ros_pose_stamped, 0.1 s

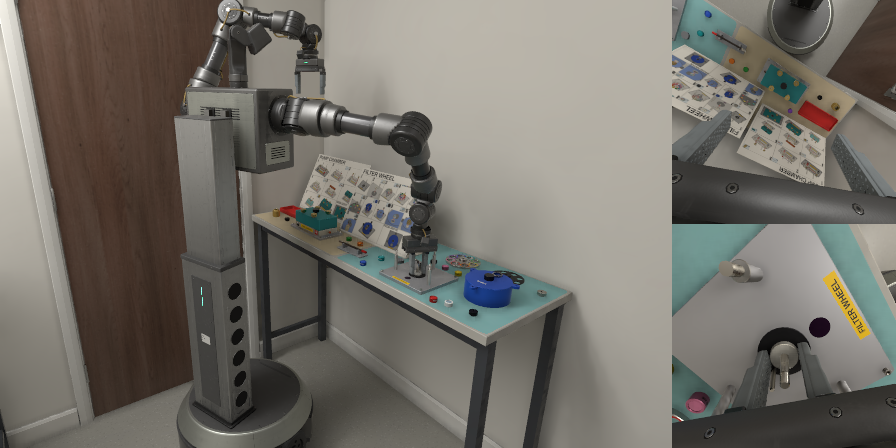R 242 -628 30, -1 0 -100, -74 68 1, 31. L 384 -50 606, 0 0 -100, 0 100 0, 110. Base. Camera -1069 -1198 639, 78 54 -30, 58 -82 1
right_pose: {position: {x: 0.2420, y: -0.6284, z: 0.0297}, orientation: {x: 0.402, y: -0.916, z: -0.003, w: 0.003}}
right_gripper: {position: 0.0308}
left_pose: {position: {x: 0.3837, y: -0.0499, z: 0.6056}, orientation: {x: 0.000, y: -1.000, z: 0.000, w: 0.000}}
left_gripper: {position: 0.1100}
base: {forward: 0.0000, left: 0.0000, turn_left: 0.000}

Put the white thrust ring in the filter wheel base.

right_pose: {position: {x: 0.2420, y: -0.6287, z: 0.0494}, orientation: {x: 0.402, y: -0.916, z: -0.003, w: 0.002}}
right_gripper: {position: 0.0437}
left_pose: {position: {x: 0.3838, y: -0.0498, z: 0.6056}, orientation: {x: 0.000, y: -1.000, z: 0.000, w: 0.000}}
